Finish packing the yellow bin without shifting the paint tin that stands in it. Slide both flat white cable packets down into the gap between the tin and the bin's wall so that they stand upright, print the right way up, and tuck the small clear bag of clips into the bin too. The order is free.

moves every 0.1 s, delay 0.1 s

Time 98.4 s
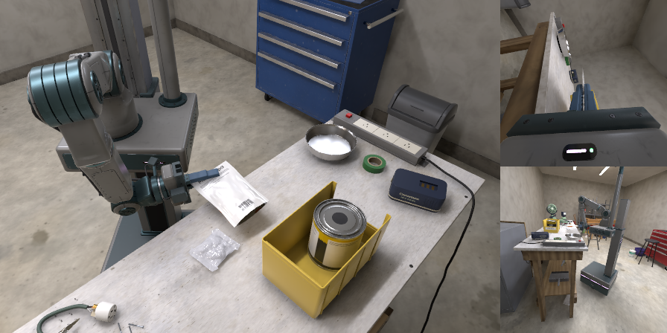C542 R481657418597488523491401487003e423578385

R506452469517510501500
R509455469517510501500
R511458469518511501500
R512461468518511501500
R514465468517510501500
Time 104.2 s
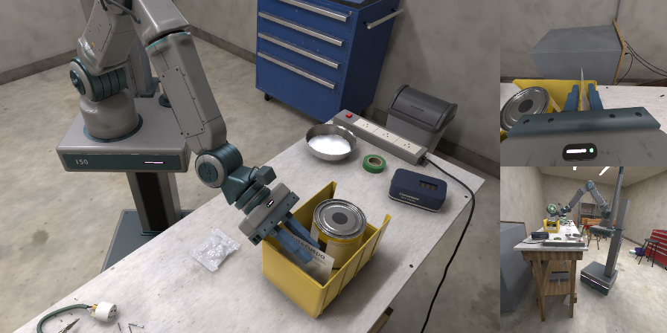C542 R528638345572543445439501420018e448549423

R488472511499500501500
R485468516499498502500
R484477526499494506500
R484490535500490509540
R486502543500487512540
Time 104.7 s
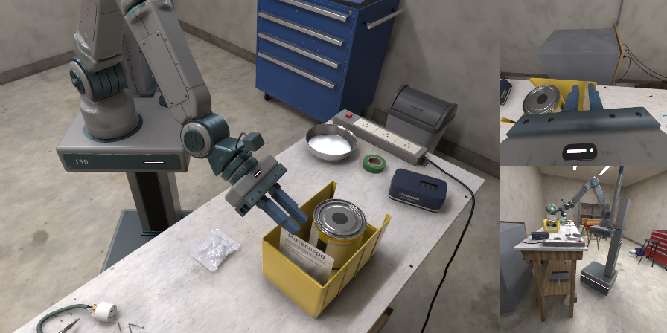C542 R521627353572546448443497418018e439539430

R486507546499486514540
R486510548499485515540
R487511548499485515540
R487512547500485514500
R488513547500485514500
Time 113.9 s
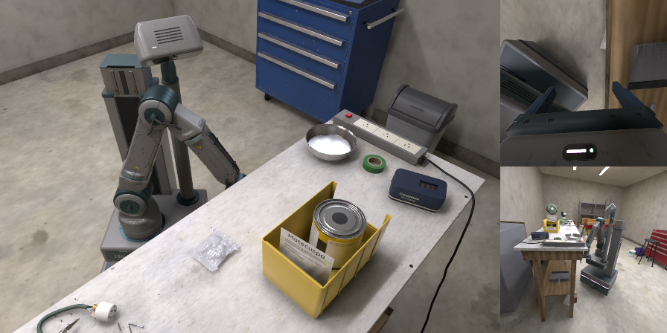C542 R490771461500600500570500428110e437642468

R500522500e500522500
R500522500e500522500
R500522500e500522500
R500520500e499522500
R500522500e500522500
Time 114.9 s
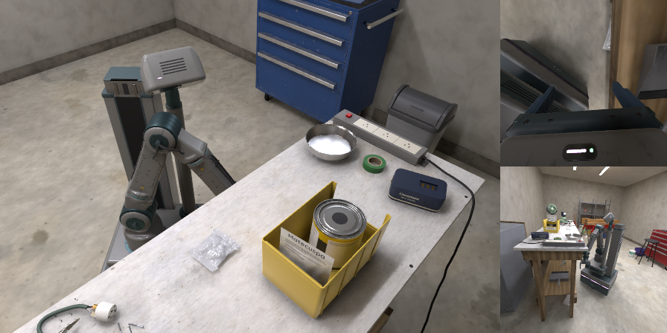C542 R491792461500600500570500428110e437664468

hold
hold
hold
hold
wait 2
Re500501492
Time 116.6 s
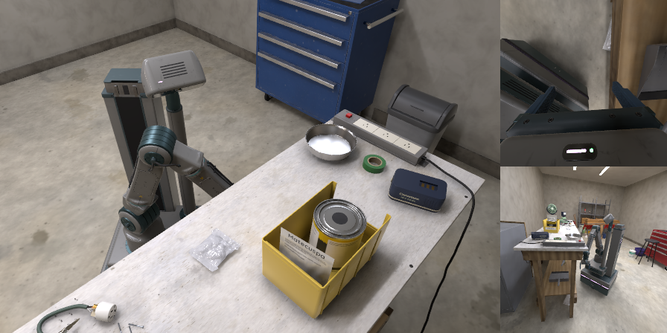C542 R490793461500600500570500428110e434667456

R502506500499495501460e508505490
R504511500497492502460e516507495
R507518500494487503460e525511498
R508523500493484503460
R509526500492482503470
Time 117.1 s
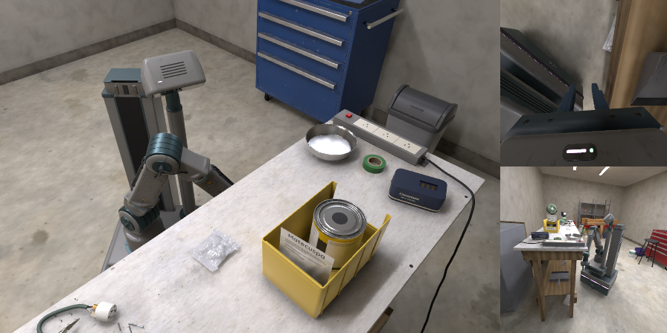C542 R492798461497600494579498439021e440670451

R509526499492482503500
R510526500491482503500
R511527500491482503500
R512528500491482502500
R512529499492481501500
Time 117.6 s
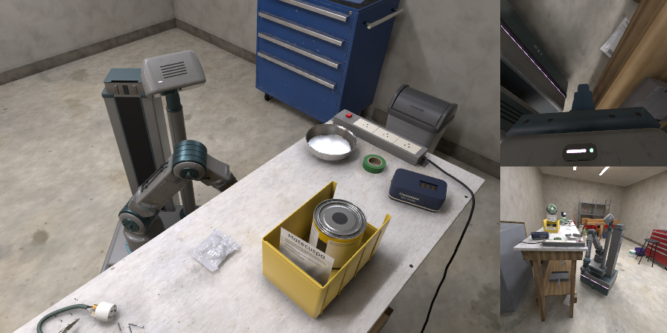C542 R497812461496598478594497466000e456679454

R512529500491482501500
R513530501491482501500e529524520
R514532501491482500500e528527522
R515533500491482499500e527529524
R515534501490482499500
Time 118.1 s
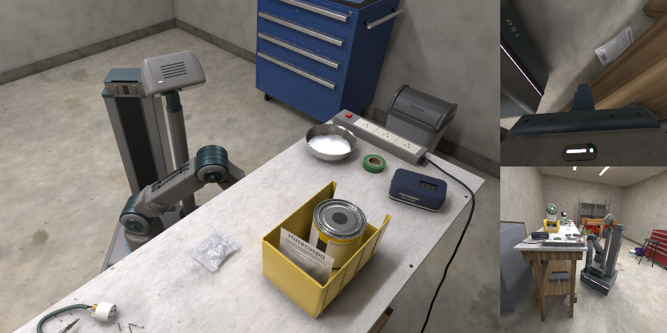C542 R504827461503593464600496498000e471690463

R515533501490483499500
R514531501491486498500
R512528500492488498500e521533503
R511528501492488498500e525545458
R515531501491488497500e527558438
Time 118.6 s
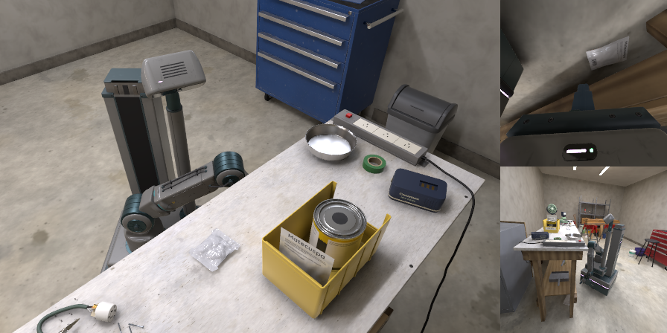C542 R511843461516586451597496524000e483706474

R519534502490488496500e524562458
R521539503488487495500e521563491
R521544503486487495500e518563513
R522548503485488494500e514565526
R522548502484489494500
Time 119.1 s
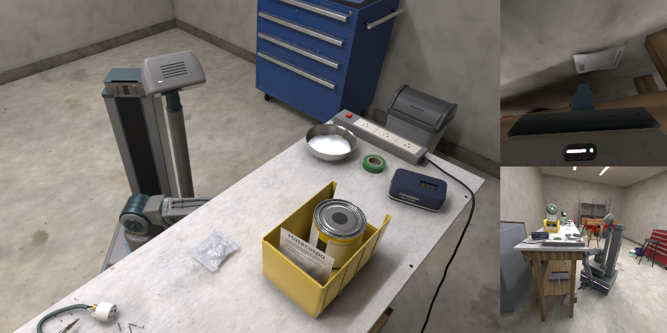C542 R521862462532573440589497545000e495736460

R518541501486492495500
R514530501489495496500
R508516500
R503507500498499499500
hold
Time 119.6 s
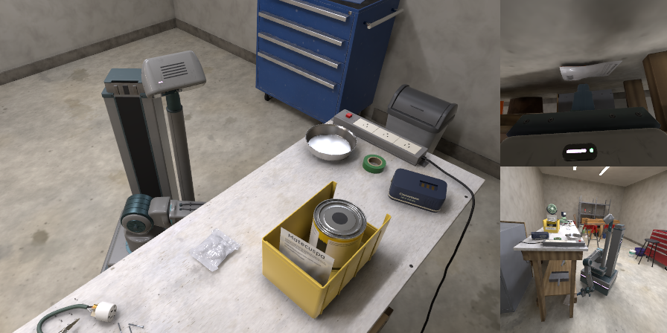C542 R528878462543559432585500553000e497761473

hold
hold
R502501494499500499500
R505504486497501498500
R508507476495502497500
R511509470494502497500
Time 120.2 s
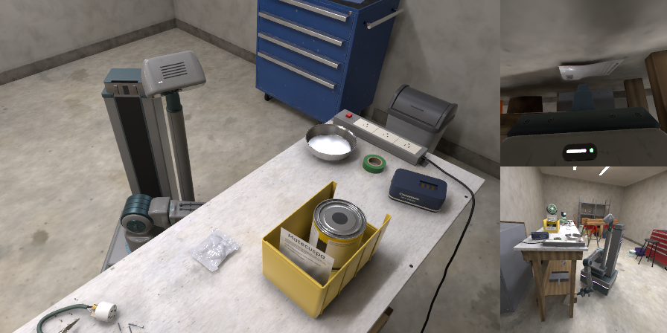C542 R529879460543557430585500553000e497762473

R512510466494502497500
R513510466494502496500
R513510468495502496500
R514508471496501497500
R515506475
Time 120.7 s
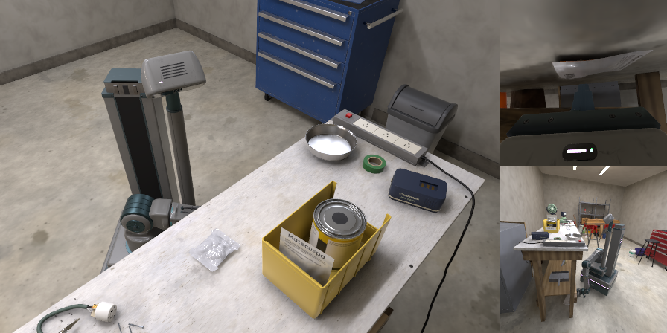C542 R535884444544547423587500550000e496771469

R516504479499500499500
R515503483
R513502486
R509501491
R506501495
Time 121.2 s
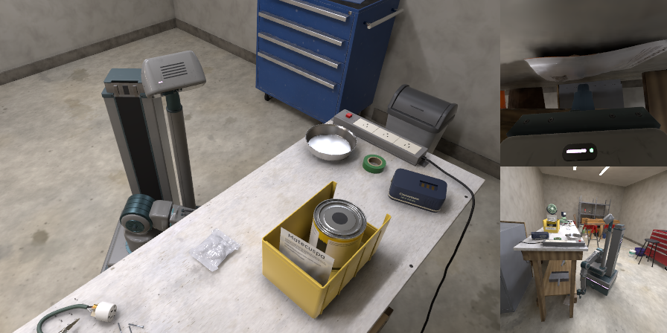C542 R542886433544545422587500549000e495775465

R503500498
hold
hold
hold
R500502500501500501500
R500505500502500502500
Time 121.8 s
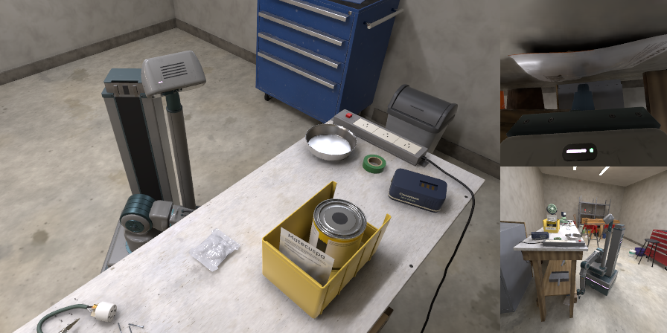C542 R543886432544545422587500549000e495776464

R500508500504501502500
R499509501505500503500
R497508503505500503500
R494506505504500502500
R491503509
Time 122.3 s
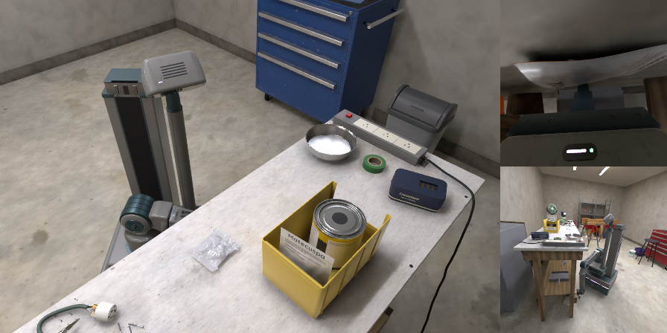C542 R543889432542551425587501549000e494776462

R489501511
R488500513
R488500511
R491500509
R495500505
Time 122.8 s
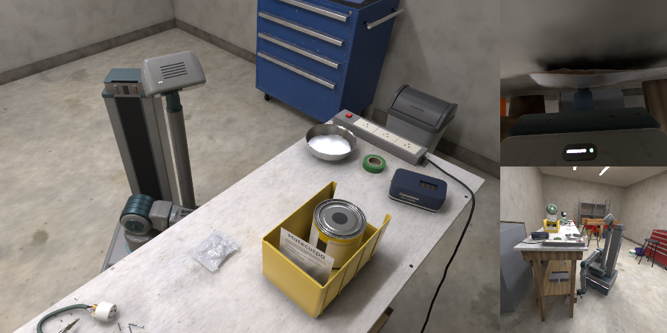C542 R538890438542553426587500549000e495775464

R498500503
hold
hold
hold
R497501502
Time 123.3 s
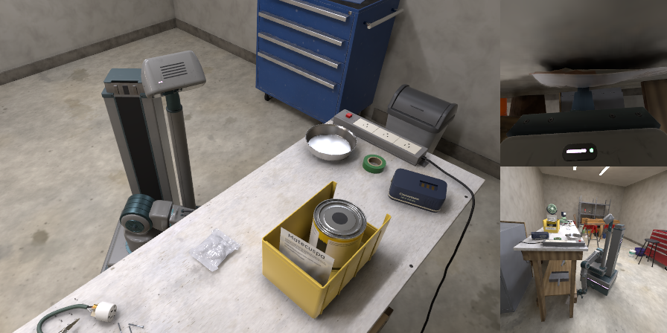C542 R537890439542553426587500549000e495775465

R494501506
R489502512
R485501517
R481501520
R480500522
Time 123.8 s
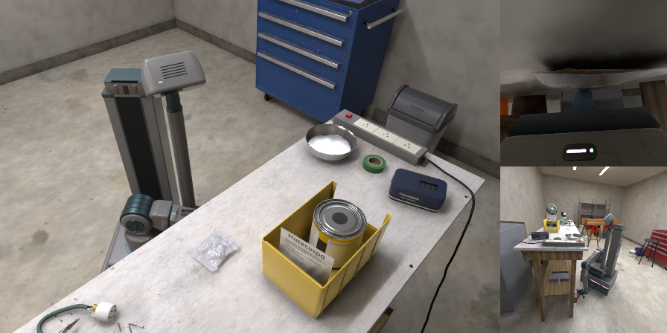C542 R532890444542553426587500549000e495775467

R480500523e499504501
R480500523e498508492
R480500522e497512487
R480500523e497511491
R481500522e497512493
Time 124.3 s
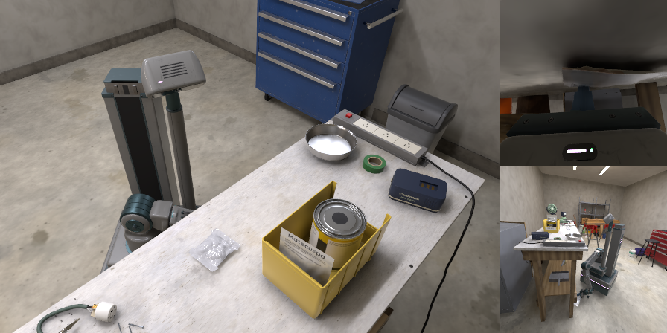C542 R522890456542553426587500549000e494777467

R481500522e496514494
R483499519e496513494
R485500516e497510498
R490500512e498507500
R493500508e498506499
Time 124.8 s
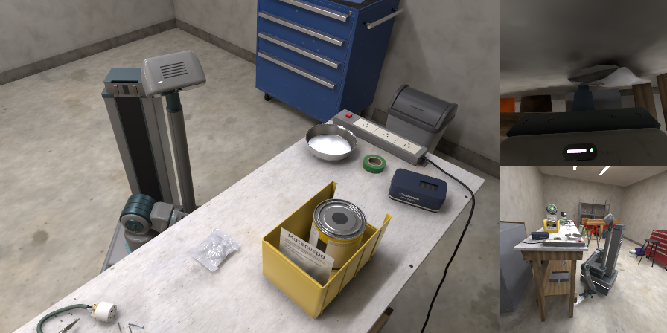C542 R513890465541553426587500549000e493783464

R497500503
hold
hold
hold
R500495500
R500489500
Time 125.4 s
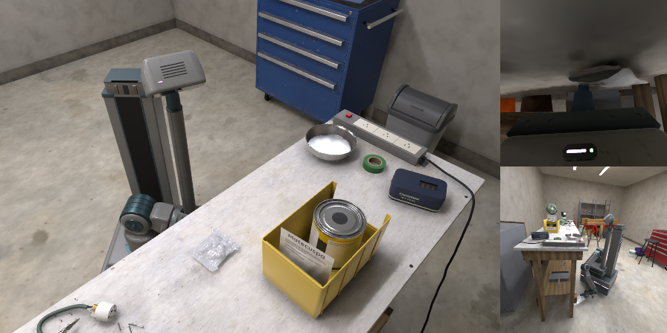C542 R512890467541553426587500549000e492785464

R502484501502498502500
R504483501504496504500
R506487502506493507500
R507492503508490510540
R508496504510488512540
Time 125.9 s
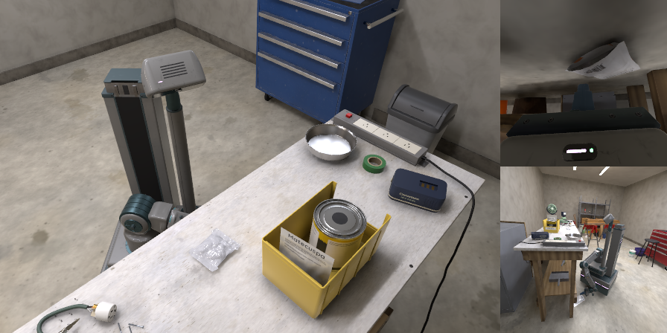C542 R514884468543560432583503555000e494776460

R507497504511488512540
R507498504510488512540
R506498504510489512540
R506498504510489512540
R506499504511489511500
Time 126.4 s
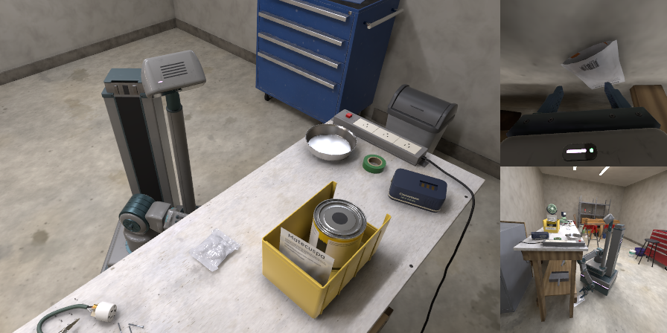C542 R517883469539579453569508572095e494764449

R506500504511488511500
R505501503511488512500
R504501503510488512500
R505501503510489512500
R504501503510489512500
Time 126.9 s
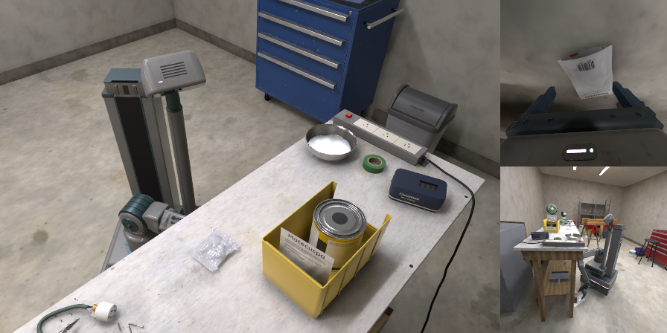C542 R520883471530592476551506586110e492756439

R505501502510489511500
R504501502508490509500
R504501502506493507500
R502500501504496504500
hold
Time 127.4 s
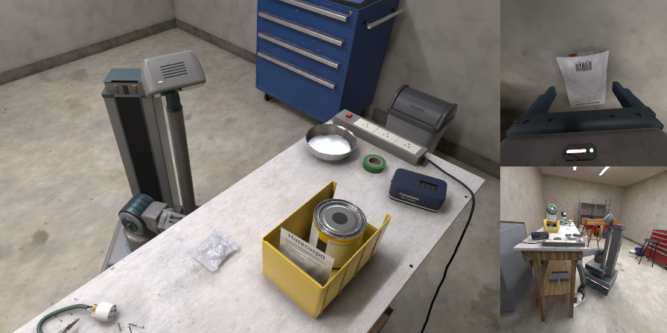C542 R522883472517598493537501593110e491751436

hold
hold
R500505501
R501512501
R501519501
R502521501500501500500
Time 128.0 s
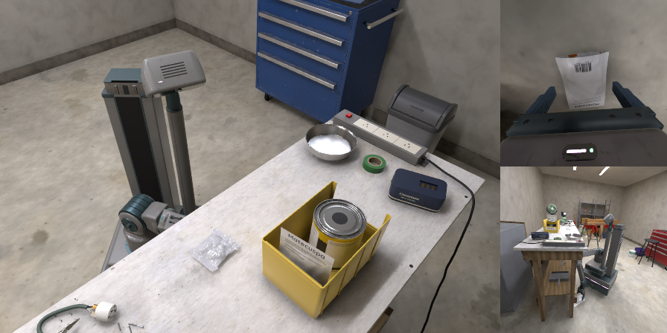C542 R522885472516599494536500593110e491753436

R500519501
R500515501
R500513500
R500512500
R500509500
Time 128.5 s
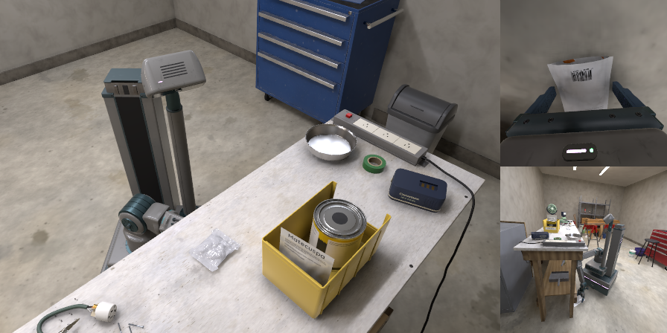C542 R522894473516599494537500593110e491761437

R500505500
hold
hold
R500500500500500500497
hold
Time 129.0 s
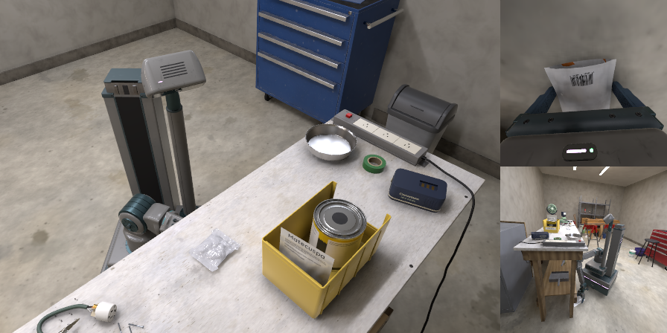C542 R522897473516599494537500593110e491763438

R500500500500500500497
hold
R500500500500500500497
hold
R500500500500500500497
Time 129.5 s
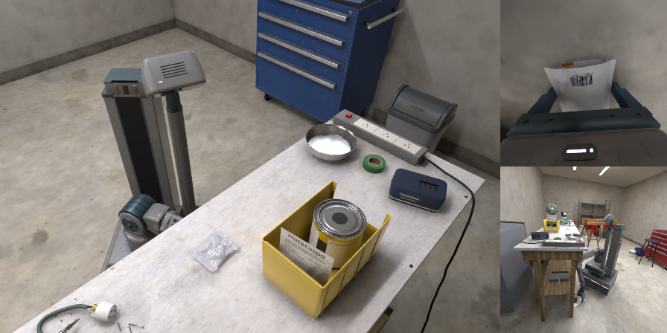C542 R522897473516599494537500593103e491763438

hold
hold
R499496501500500500497
R498492502
R497485504500498500500
R495482506500496500500
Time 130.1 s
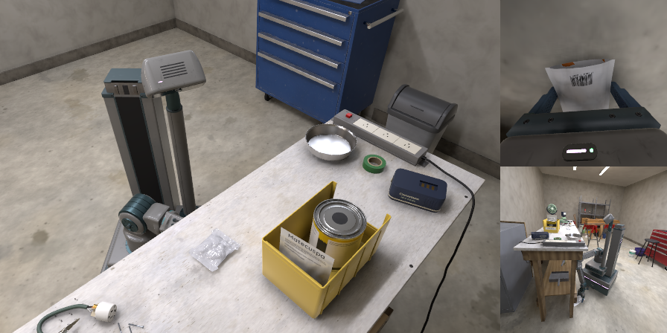C542 R522895473516599494537500593101e491762437

R495480509500491500500
R493481512500487500500
R493481515500483500500
R492481515500481500500
R492481515500480500500
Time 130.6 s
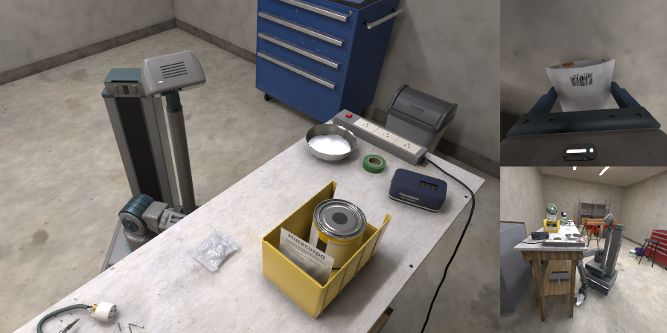C542 R519886479517599497517500599101e492753438

R492482515500480500500e502478512
R492482516500480500500e502478514
R492482515500480500500e501478513
R492482514500480500500e500478512
R492482515500480500500e500479515
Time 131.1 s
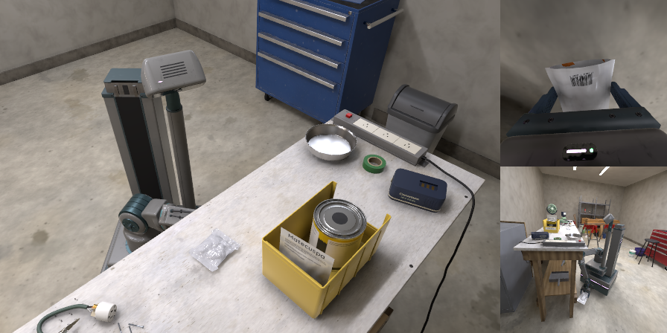C542 R515877486517598503482500598101e493743444

R492481516500480500500e499477515
R491481515500480500500e499478518
R492481514500480500500
R492482515500480500500
R491482515500480500500
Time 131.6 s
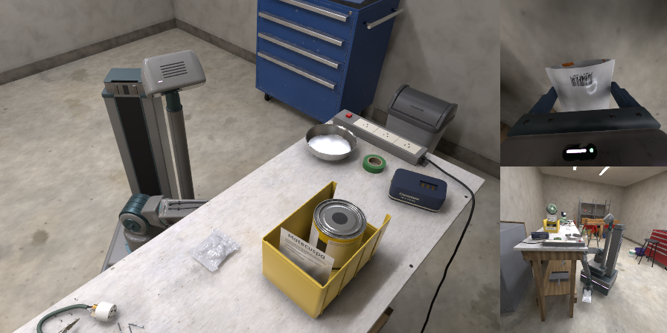C542 R511867494515598508449501586101e492731452

R491482515500480500500
R492481515500480500500
R492482515500481501500
R492484513500482500500e492477531
R493486511500485500500e491479529
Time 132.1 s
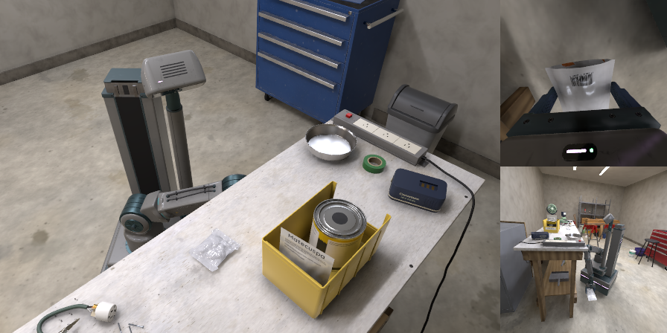C542 R507858502511599513423500564101e490720463

R495490507500489500500
R498493505500493500500
hold
R499499501
hold
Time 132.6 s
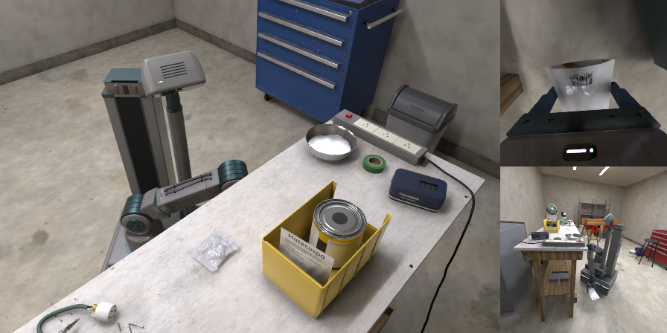C542 R505854505510598515415501552101e487713473

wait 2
R500497500e500497501
R500494500e500493501
R500489500e500489500
R500486500e500487499
R500483500e500483499
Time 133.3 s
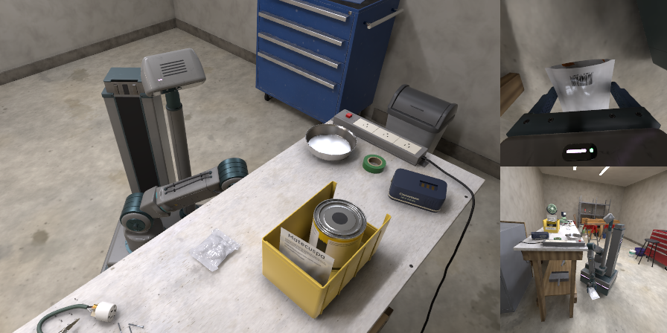C542 R505852505509598514415500552101e487711473

R500480500e500480501
R500476500e499476503
R500473500e497472505
R500473500e497472506
R500475500e498475503
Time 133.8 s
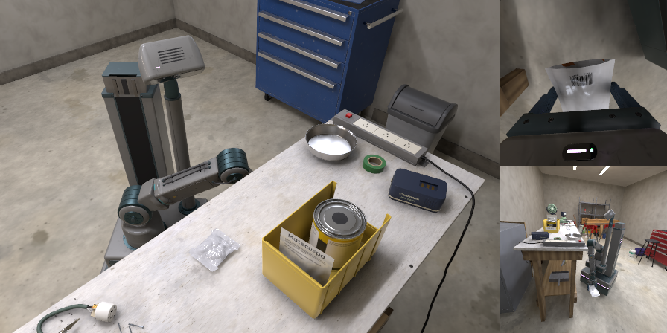C542 R505841505510598514415501553101e486700474

R500478500e500478501
R500479500e501479499
R500477500e500477501
R500476500e499476501
R499478500e500478500
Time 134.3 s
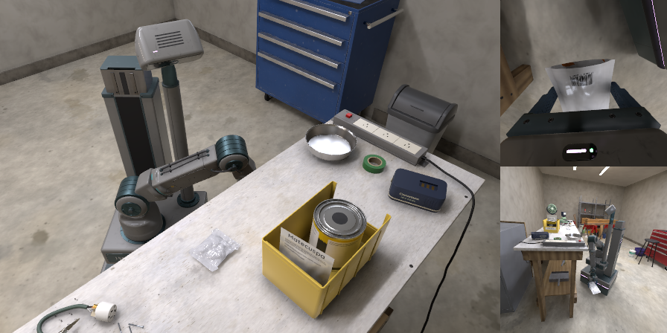C542 R505830505509598514415500553101e486688475

R499478500e500478500
R500478500e500478499
R500478500e500478500
R500478499e500478501
R500478500e500478501
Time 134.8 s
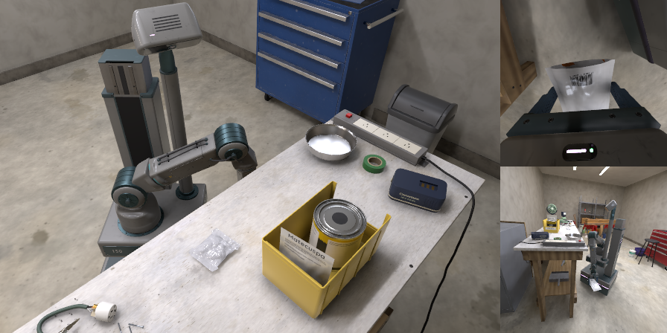C542 R505818505510598514415501553101e486677475

R500478500e500478500
R500478500e500479499
R500478500e500478500
R500478500e500478500
R500479500e500479500
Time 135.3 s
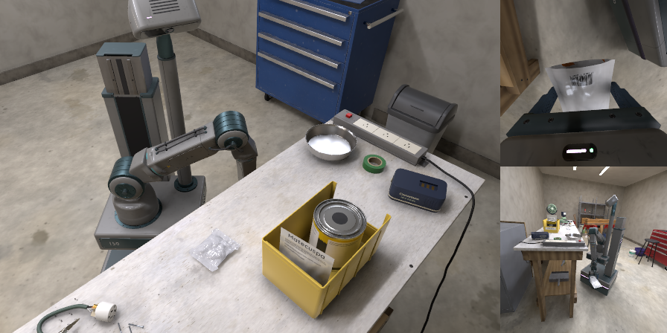C542 R505807505510598514415501552101e486666475

R500478500e500478501
R500478500e500478500
R500478500e500478499
R499479500e500479500
R499479500e500479500
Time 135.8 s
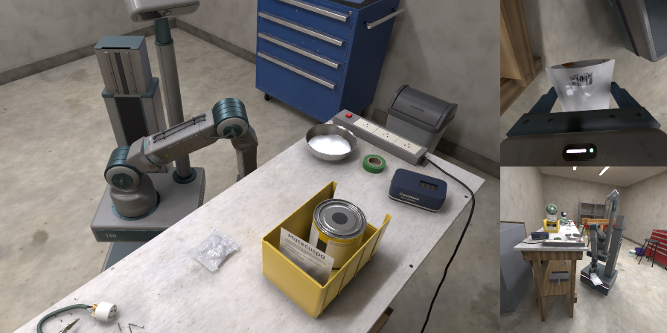C542 R505797505510598514415501552101e486655474

R500479500e500479500
R500479499e500479500
R500478500e499477502
R500478500e500478501
R500478500e500478500
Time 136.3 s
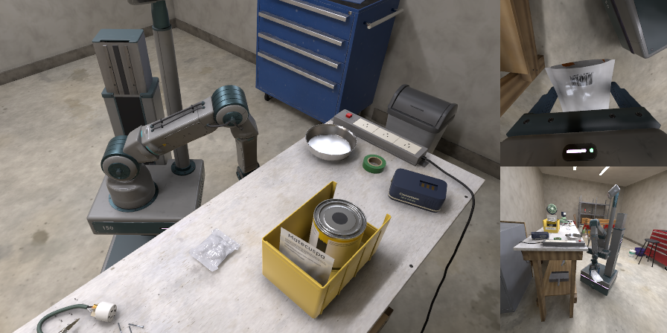C542 R505786505509598514415500553101e486644475

R500479500e501479498
R500477500e500478500
R500478500e500478500
R500478500e500478500
R499479500e500479500
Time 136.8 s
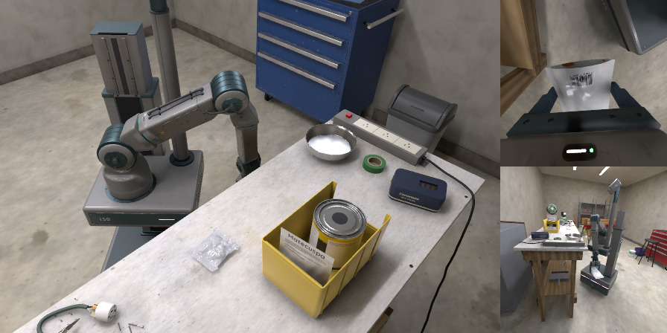C542 R505775505510598514415501552101e486633475

R500478500e500478500
R500478500e500478500
R500478500e500478500
R499478500e500478501
R499478500e501479499
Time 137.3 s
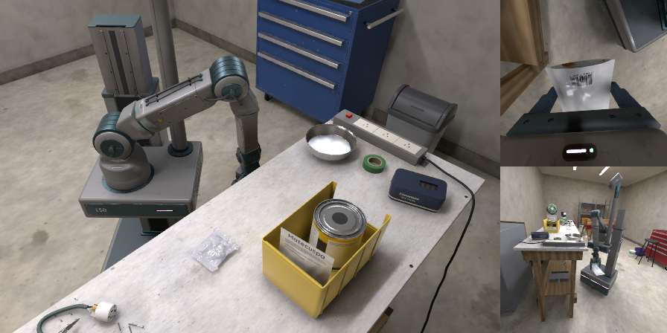C542 R505765505509598514415501552101e486623474

R500480500e503482495
R500484500e504486493
R500488500e502489496
R500492500e501492499
R500495500e500496500
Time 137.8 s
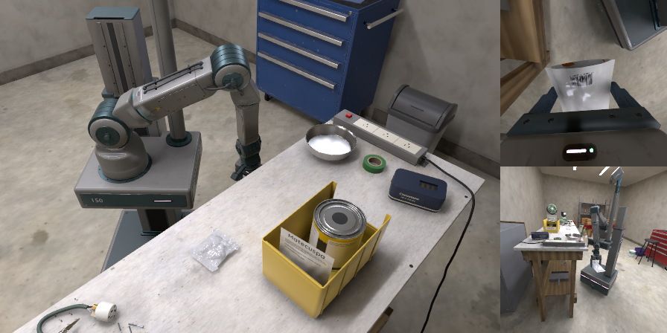C542 R505756505509599514415501552101e487614473

Re499497501
hold
hold
hold
hold
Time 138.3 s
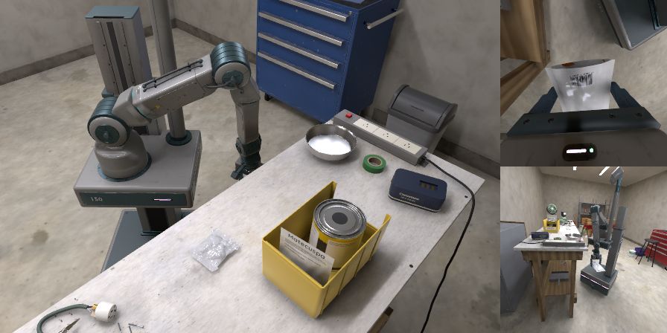C542 R505755505509598514415500553101e487613473

R500498500
R500493500e500493500
R499487500e500487500
R500480500e500480500
R500475500e498475504
R500471500e496470506
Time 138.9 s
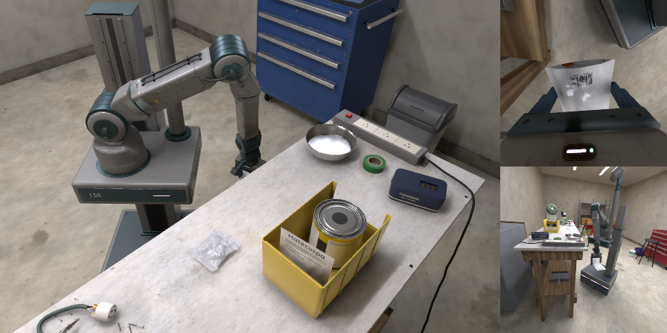C542 R505749505509598514415500553101e487609473

R499473500e497473505
R499477500e499476502
R500478500e500478501
R500478500e500477501
R500477500e500477501
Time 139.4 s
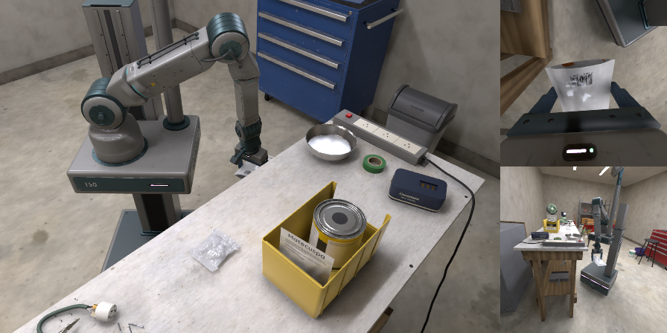C542 R505736505509598514415500553101e486596475

R500477500e500477500
R500477500e500478499
R500478500e500478499
R500478499e500478500
R499478499e500478500
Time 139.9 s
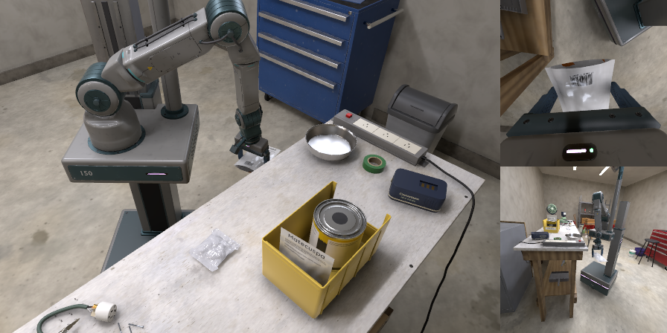C542 R505725505510598514415501552101e486584475

R500478500e500478500
R500479500e501479499
R500482500e504483495
R499488500e504490493
Re503497494
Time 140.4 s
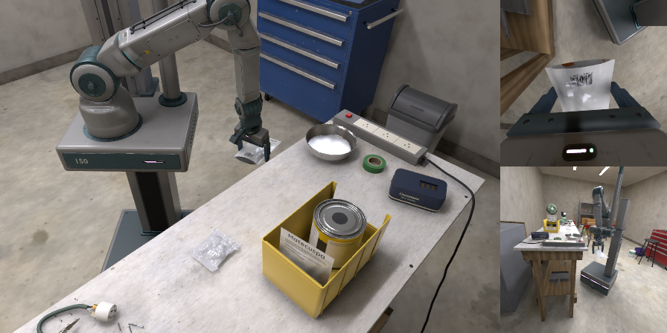C542 R505715505509599514415500552101e486574474

hold
hold
hold
hold
R497490493500496500500
R493480485500492500500
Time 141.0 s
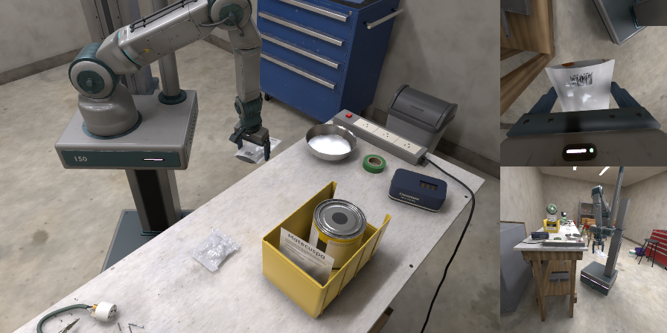C542 R505715505509599514415500552101e487573472

R489467474500487500500
R486460467500484500500
R486456462500482500500
R484456460500481501500
R485457459500480501500e467464497
